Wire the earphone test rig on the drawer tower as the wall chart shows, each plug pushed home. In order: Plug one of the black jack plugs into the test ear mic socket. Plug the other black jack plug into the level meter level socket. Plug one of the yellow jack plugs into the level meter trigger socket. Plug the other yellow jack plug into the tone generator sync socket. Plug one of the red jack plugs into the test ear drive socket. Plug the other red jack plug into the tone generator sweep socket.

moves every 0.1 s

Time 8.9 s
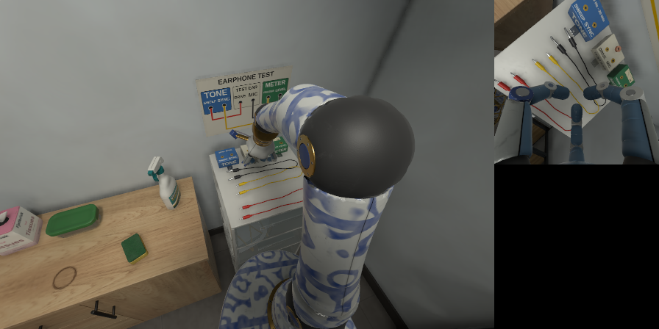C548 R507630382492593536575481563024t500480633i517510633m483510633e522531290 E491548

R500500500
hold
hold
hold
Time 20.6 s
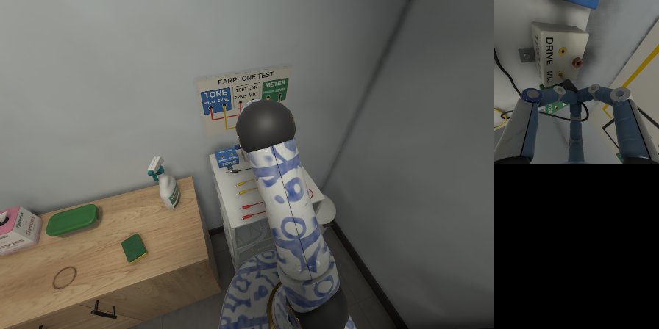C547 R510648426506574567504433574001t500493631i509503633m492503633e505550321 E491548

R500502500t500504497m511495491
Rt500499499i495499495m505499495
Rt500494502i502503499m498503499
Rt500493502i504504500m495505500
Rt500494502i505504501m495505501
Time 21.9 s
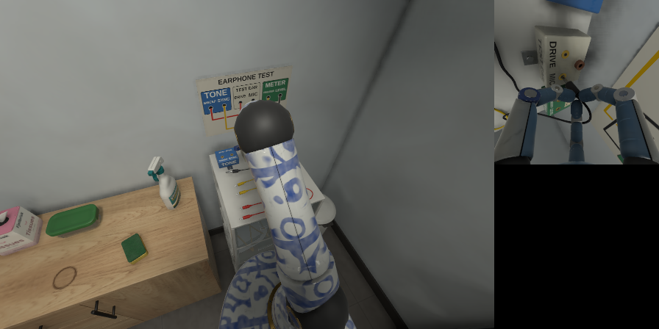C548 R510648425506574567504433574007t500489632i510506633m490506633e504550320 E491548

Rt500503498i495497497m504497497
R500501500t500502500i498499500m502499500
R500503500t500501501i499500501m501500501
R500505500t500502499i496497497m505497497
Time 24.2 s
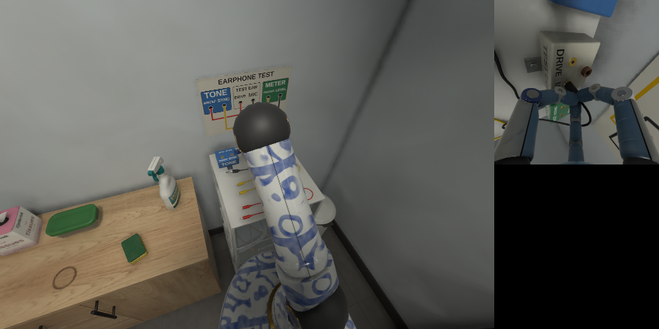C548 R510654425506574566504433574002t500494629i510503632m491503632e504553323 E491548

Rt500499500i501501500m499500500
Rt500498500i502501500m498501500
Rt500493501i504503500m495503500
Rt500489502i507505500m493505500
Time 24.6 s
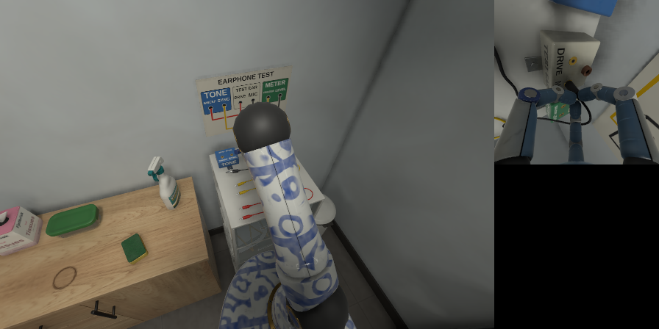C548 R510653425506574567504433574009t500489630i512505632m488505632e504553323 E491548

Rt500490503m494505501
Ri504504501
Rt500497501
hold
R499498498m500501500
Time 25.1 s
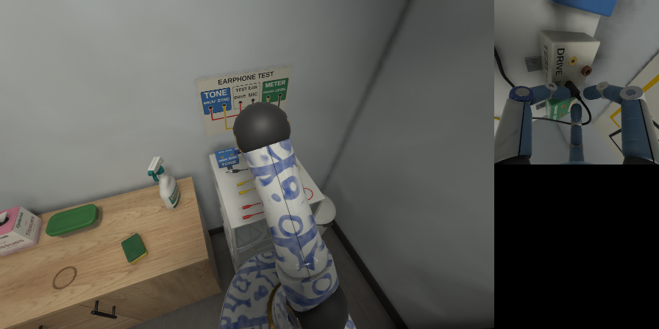C548 R510653425506574567504433574023t500481632i517510633m483509633e504553323 E491548

R499495494
R499491489
R499489486
R499489487
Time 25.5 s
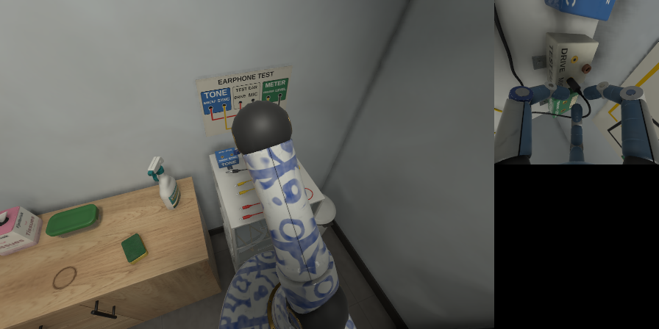C548 R509650421506574567504433574024t500480632i517510633m483510633e503550319 E491548

R499490488
R499494491
R500497496
hold
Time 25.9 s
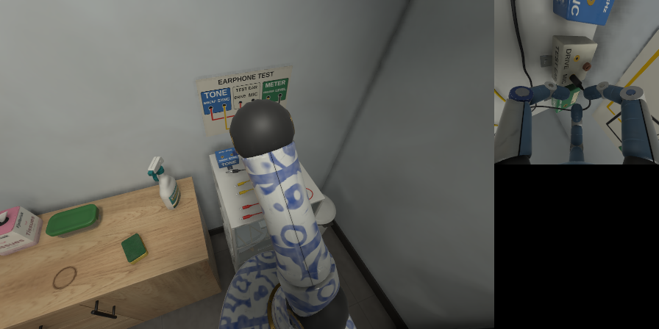C547 R509647418506574567504433574024t500480632i517510633m483510633e503547315 E491548

hold
hold
R498492493498499500500t500499501i501501500m499501500
R495484486496498499500
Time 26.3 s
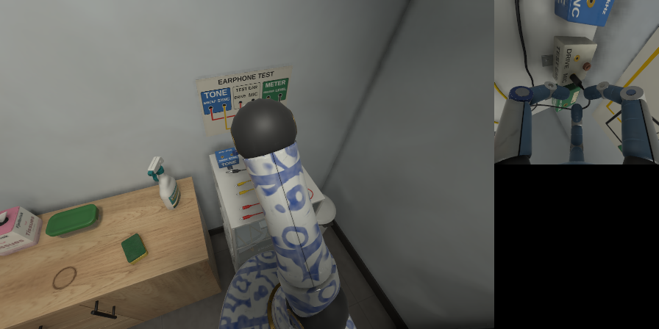C548 R509645416506575565503434575025t500480633i518510633m483510633e504546314 E491548

R490480481492495499500t500499500
R483484481487492499500
R477495484485491500500
R471507485485490500500
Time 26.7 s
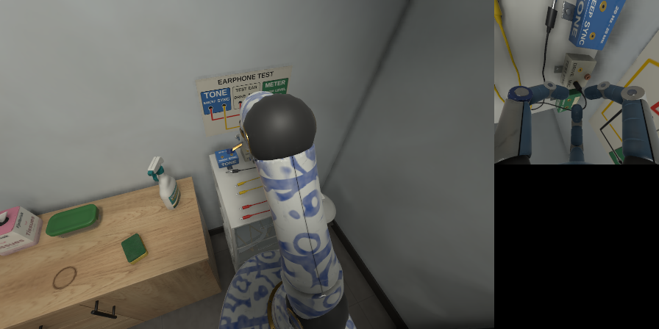C547 R501641408500586552494448585026t500479632i518511633m482511633e508541309 E491548

R468518484484490500500
R468525484485490501500
R472528487486491501500
R478528491488492502500
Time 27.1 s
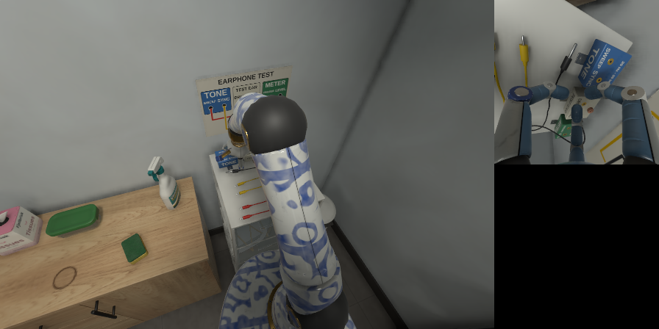C548 R488652402494594533482467593026t500479632i518511633m482511633e507546315 E491548

R487522496491493502500
R495515500494495502500
R498508501
R499503501499499500500
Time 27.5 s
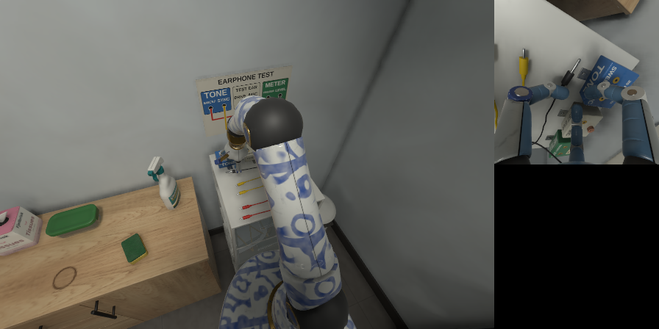C548 R485658401491596525477473594026t500479632i518511633m482511633e508550321 E491548

hold
hold
R500500500
hold
R500500500
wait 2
R499511498500503501500
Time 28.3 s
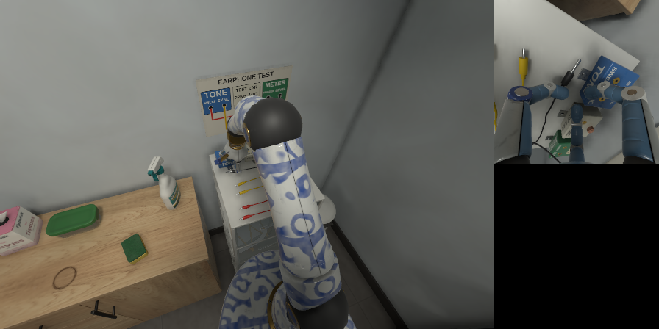C548 R485658401491596525477473594026t500479632i518511633m482511633e508550322 E491548

R499522496500506502500
R499524496
R500518498
R500512500
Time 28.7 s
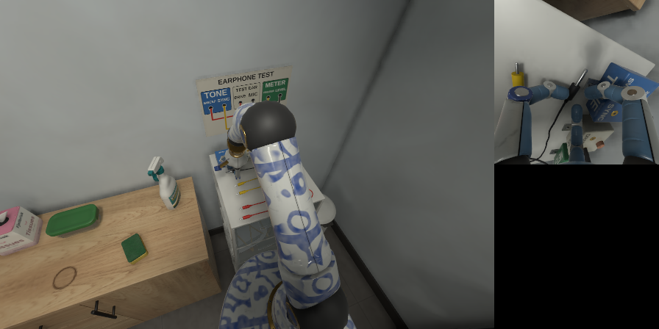C548 R485667400491596525482473595026t500479632i518511633m482511633e506553324 E491548

R500509500
R500506500
R500503499
hold
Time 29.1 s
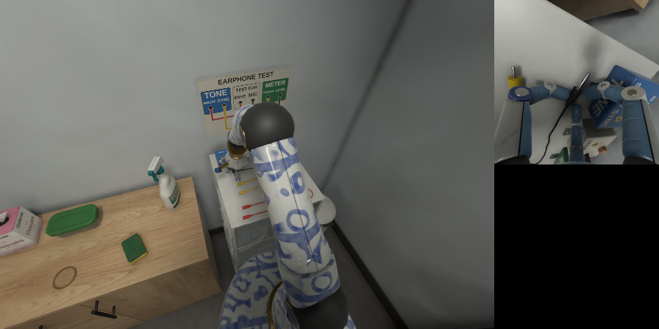C547 R485669400491596525482473595026t500480632i518511633m482511633e506554326 E491548

Rt500502501i497498500m502498500
R500501500500501500500t500504501i495497500m504497500
Rt500504501m504497500
R500501501t500504500i495497500m505497500
Rt500499500i499499499m501499499
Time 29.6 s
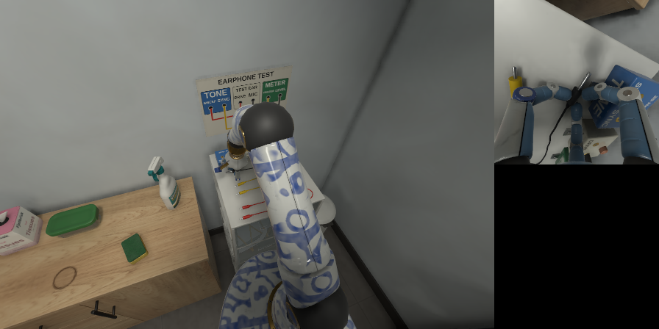C547 R485669400491596525483474595018t500483633i514509633m485509633e506555326 E491548

Rt500501498i497498497m504498497
Rt500503497i496497496m504497496
Rt500504498i497497498m504497497
Rt500503499i499498499m503497498
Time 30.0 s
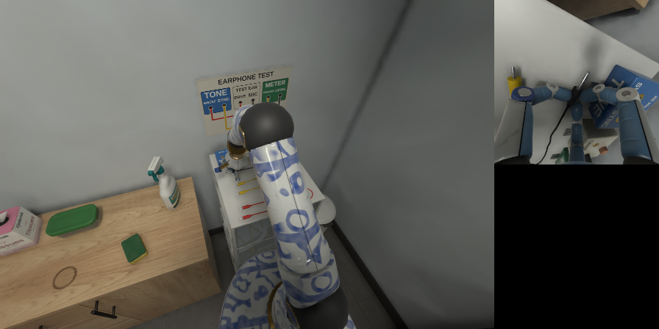C548 R485669400491596525483474595015t500483632i512508631m487509632e506555326 E491548

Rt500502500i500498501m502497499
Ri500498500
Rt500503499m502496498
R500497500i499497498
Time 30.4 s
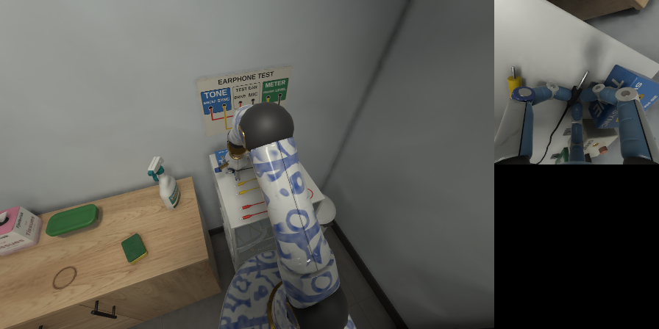C548 R485669400491596525483474595015t500483632i512508632m487508632e506555326 E491548

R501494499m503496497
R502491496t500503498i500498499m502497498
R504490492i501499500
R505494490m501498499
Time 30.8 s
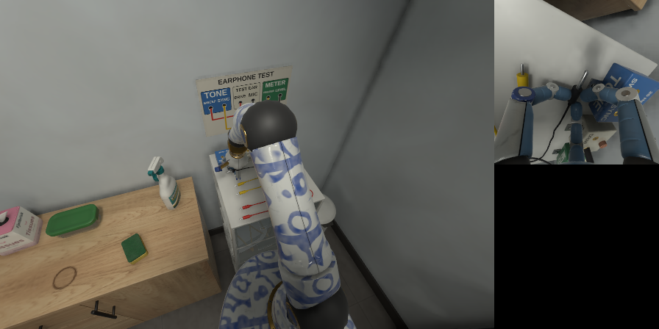C548 R486666398491596525483473595015t500483632i512507632m487507632e507552323 E491548

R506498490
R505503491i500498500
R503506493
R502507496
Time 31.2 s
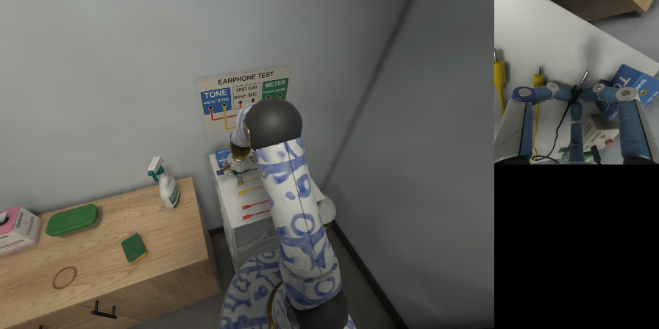C548 R488667395491596525483473595015t500483632i512507632m487507632e508550322 E491548

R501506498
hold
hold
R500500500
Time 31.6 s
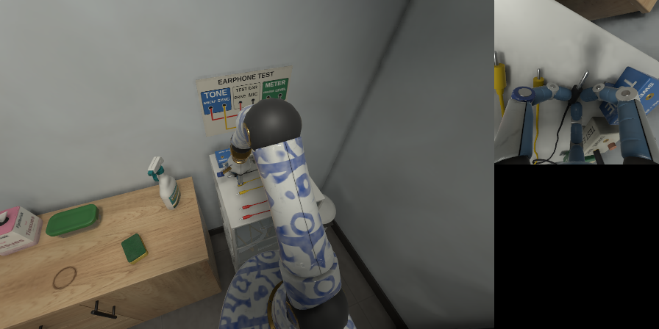C548 R488669394491596525483473595015t500483632i512507632m487507632e508551322 E491548

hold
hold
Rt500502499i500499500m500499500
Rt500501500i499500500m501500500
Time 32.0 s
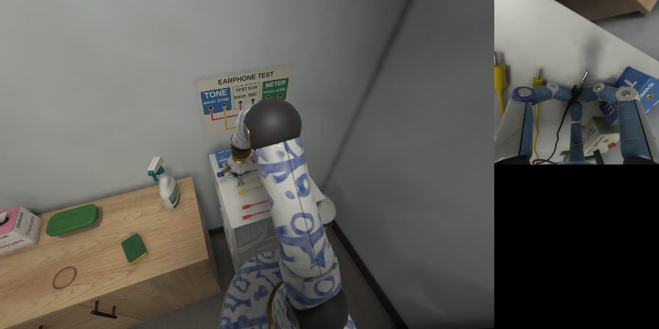C548 R488669394491596525483473595015t500483632i512507632m487507632e508551322 E491548

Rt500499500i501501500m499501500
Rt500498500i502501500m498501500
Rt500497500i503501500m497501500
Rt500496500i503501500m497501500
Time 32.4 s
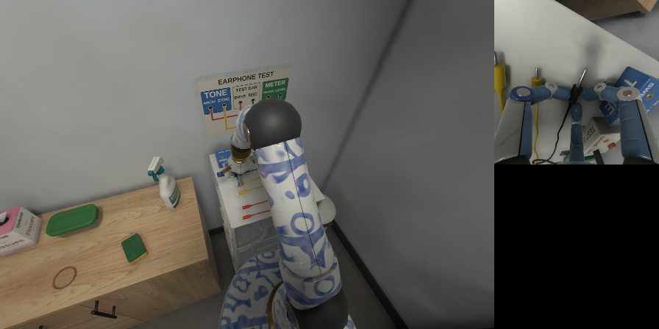C548 R488669394491596525483473595020t500481633i514509632m485509632e508551322 E491548

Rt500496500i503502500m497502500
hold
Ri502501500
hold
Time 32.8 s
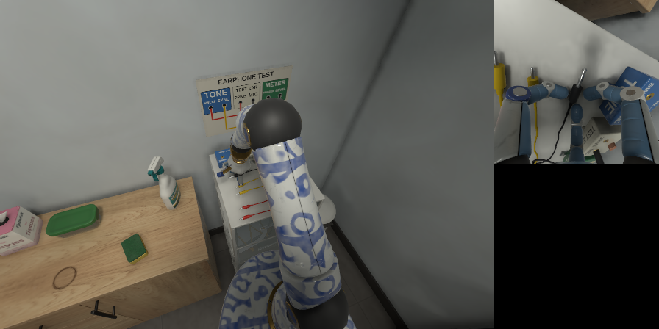C548 R488669394491596525483473595026t500477632i517510632m483510632e508551322 E491548

R500498500
R500494500
R500489500t500501500i501501500m499500500
R500484500
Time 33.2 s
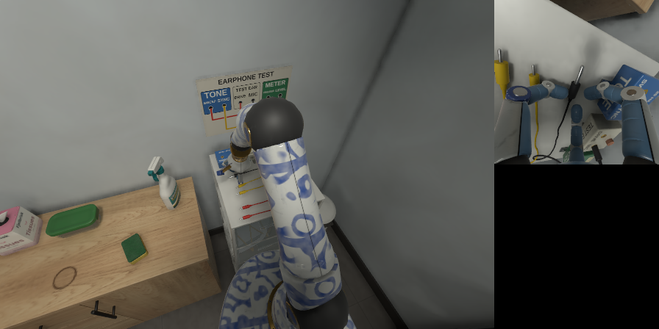C548 R488666394491596525483473595026t500478632i518511632m482510632e508550321 E491548

R500482500i501501500
R500481500i501500500
R500485500m499501500
R500492500
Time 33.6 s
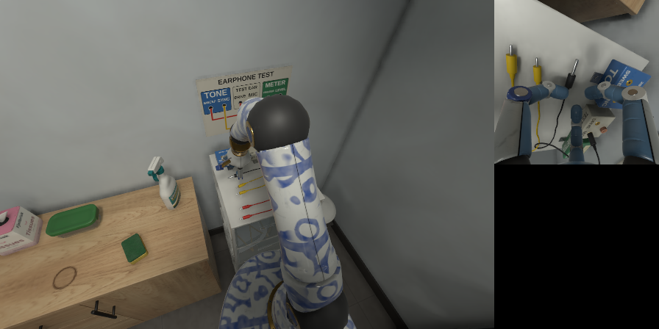C548 R488659394491596526483473595027t500478632i519511632m481511632e509547318 E491548

hold
hold
hold
R501500500499502502500t500501499i498499499m501499499
R501499500497506504500t500503499i496497498m504498498
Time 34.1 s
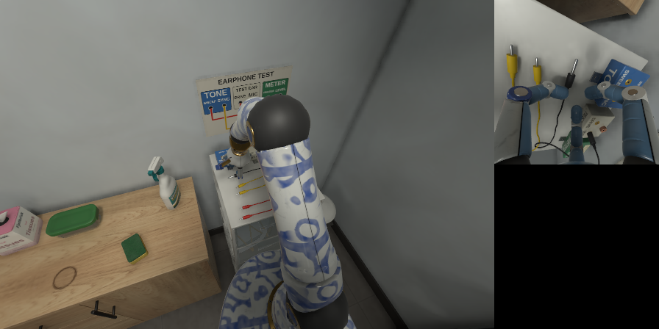C548 R488659394491596525483473595028t500478632i519511632m481511632e510547318 E491548

R502498501495511506500t500501500i499499500m501500500
R502498501493515507500i501501501m500500501
R502498501492516508500t500499501
R502498500492516508500e503503505
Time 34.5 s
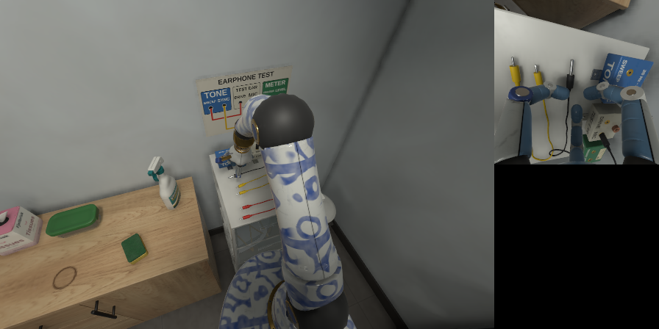C548 R489658394485597518505482598025t500479632i518510632m482510632e512547320 E491548

R502498500492516508500
R502499500491516508500
R503500501491516507500
R503500501490516506500
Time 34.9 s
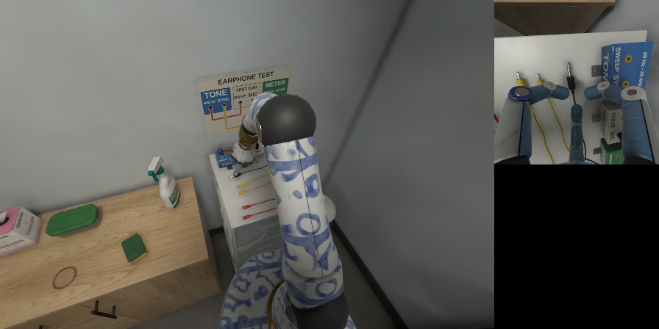C548 R489658394479597512526494596026t500479633i518511633m482510632e513549322 E491548

R502500501490516506500
R502501501490517506500
R502501501490516506500
R502501500489516505500
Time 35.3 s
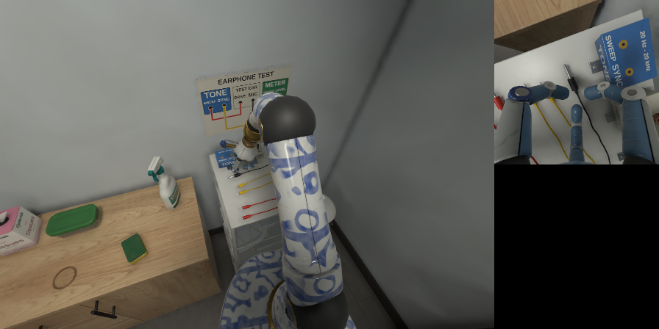C548 R490658394471596503551513585026t500479633i518511633m482510632e514552326 E491548

R502501500489516505500
R502501500489516504500
R502501500488516504500
R501502501488515504500
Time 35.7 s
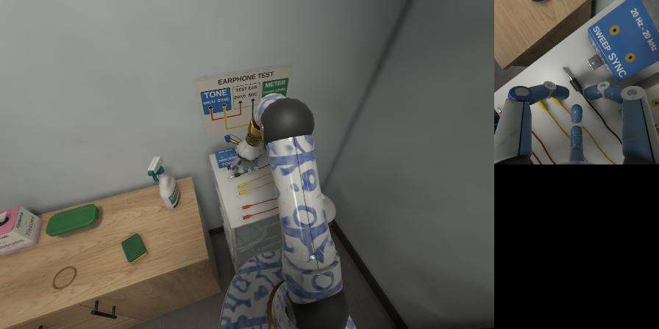C548 R491658394465594495568529568026t500479633i518511633m482510632e515555329 E491548

R501502501488515503500
R502502501488515503500
R501502500489514502500
R501502500490512502500
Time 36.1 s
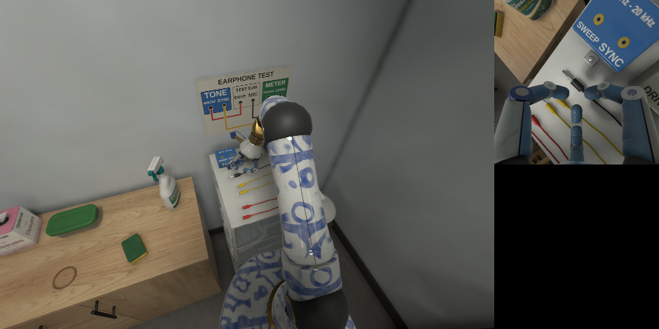C548 R491659394459590487578542546026t500479633i518511633m482510632e516559333 E491548

R500501500492509501500
R500500500494506501500
R500500500
hold
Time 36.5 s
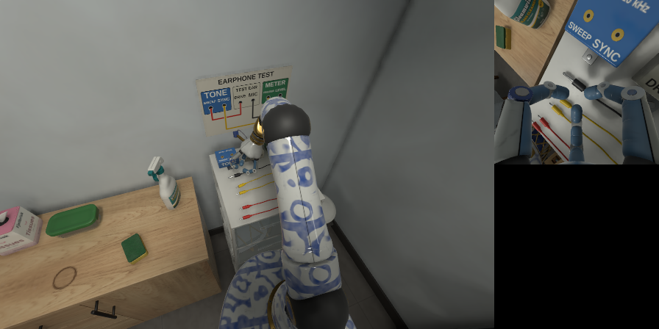C548 R491659394457588483582547534026t500479633i518511633m482510632e517561335 E491548

R500500500500500500500
hold
hold
R500500499
hold
R500500500
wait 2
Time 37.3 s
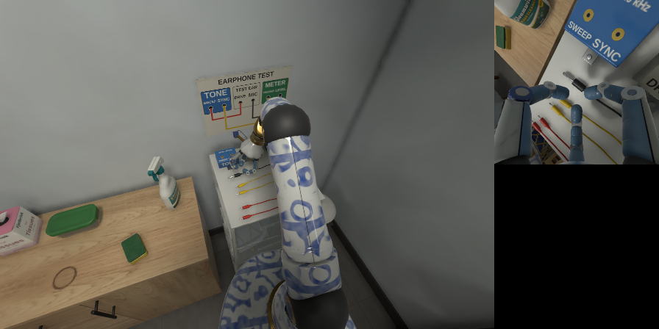C548 R491660394457588483582547534026t500479633i518511633m482510632e517561335 E491548

R500504500
R499509499
R499513499
R499515500500499500500
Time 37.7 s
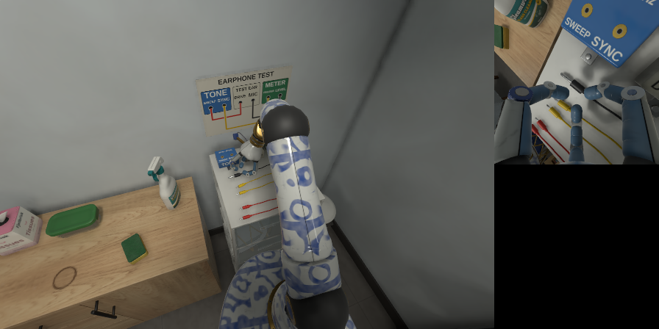C548 R491662394457588483582547534026t500479633i518511633m482510632e516563336 E491548

R500516500
R500514500
R500511499
R500508500
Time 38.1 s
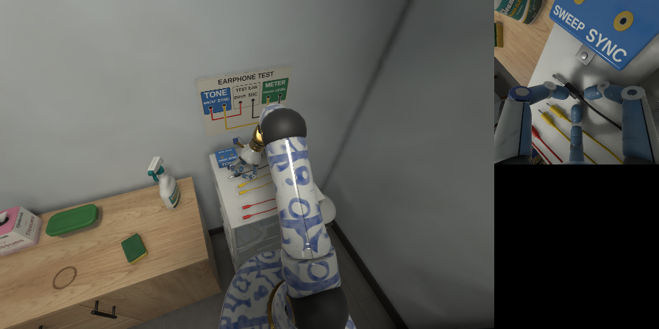C548 R490669394457588482581547535026t500479633i518511633m482510632e516566339 E491548

R500505500
R500503500
Rm500501501
Rt500505500i496498501m504499501
hold
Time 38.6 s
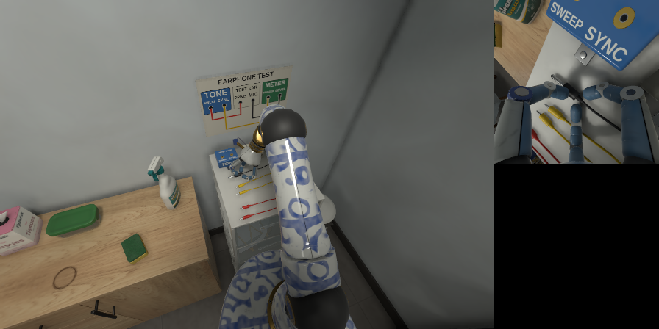C547 R490669394457588483581547535024t500479632i517509632m483509632e516566339 E491548

Rm504499501
Rt500504500i495498500m504498500
Ri495498500m504497500
Rt500501500i495497500m504497500
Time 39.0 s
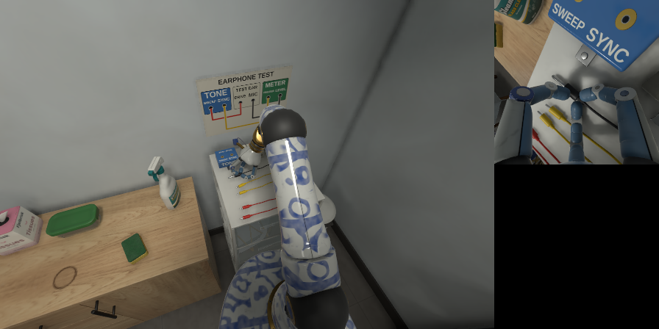C547 R490669394456588482581547535015t500481632i511507633m488507633e516566339 E491548

Ri499499499m501499499
Rt500503499i496498497m503498497
Ri496498496m503498497
hold
Rt500503500
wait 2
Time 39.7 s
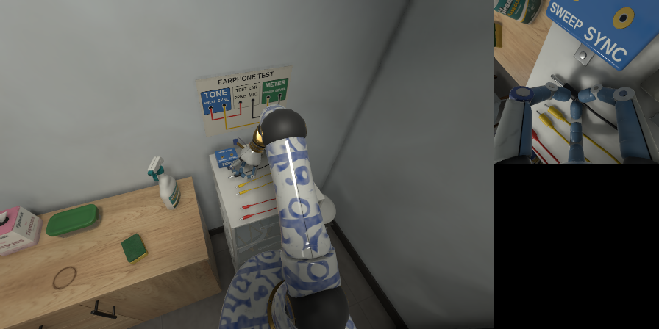C547 R490669394456588483581547535011t500482630i510506632m489505632e516566339 E491548

R500501500t500504499i494496496m506497496
R500498500t500506498i491495493m509495493
R500495500t500506498
R500492499t500505499i490495494m509496494
R500490499i491496494m509496494
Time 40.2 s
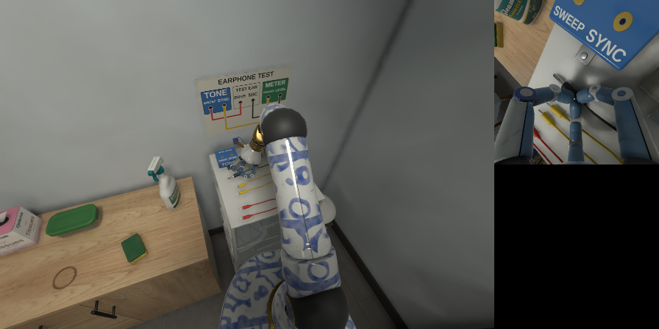C548 R490668394457588483581547535006t500487629i509504631m490504631e516565338 E491548

R500488500
R500486501t500503500i490496494m511497494
R500487500m511497494
R500492500t500503500i489497493
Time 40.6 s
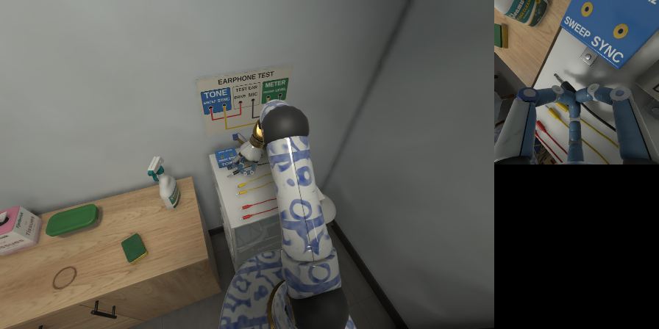C548 R490662394457589483581546535002t500490629i509502632m491502631e516563336 E491548

R500497500i488496492m512497492
Rt500503499m512496492
Rt500503499
R500498500i487496492
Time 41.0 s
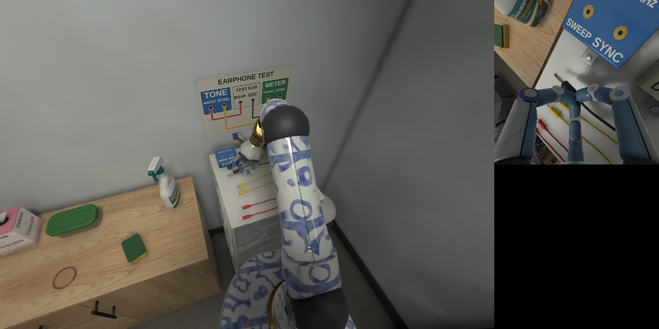C548 R490662394457589483582547535002t500491629i509502632m491502632e516562336 E491548

R502490501501500500500
R504479503502499500500t500504498
R509466507507496499500i487496491m513496491
R513457511513493497500
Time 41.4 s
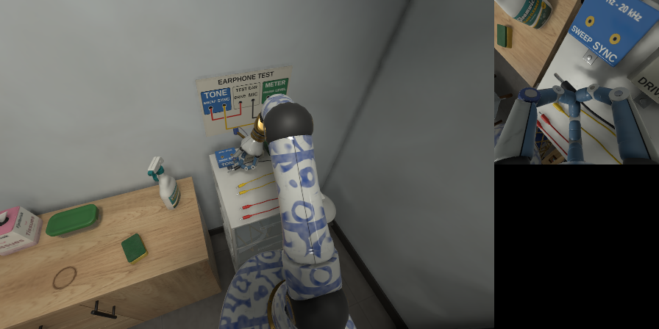C548 R492654395458589486581544539002t500491630i508502633m491502633e517558333 E491548

R518455515516492496500
R521458518517492496500
R524464522516491495500
R525468523516491494500
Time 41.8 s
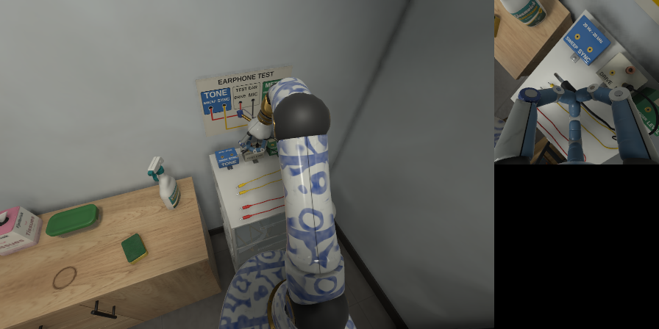C548 R501636403464593503577528557002t500491630i508502633m491502633e520550325 E491548

R526472524516491494500
R527476524516491493500
R527480524516491492500
R527484523515492492500
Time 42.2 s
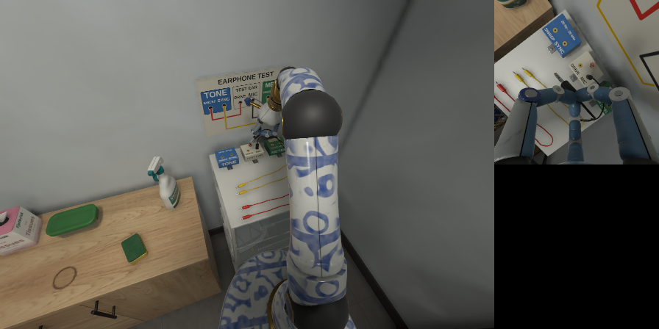C548 R512626414472594520570506571002t500491630i508502633m491502633e523548323 E491548

R526487523515492492500
R526491522515492491500
R524495521515491490500
R522498519514492489500
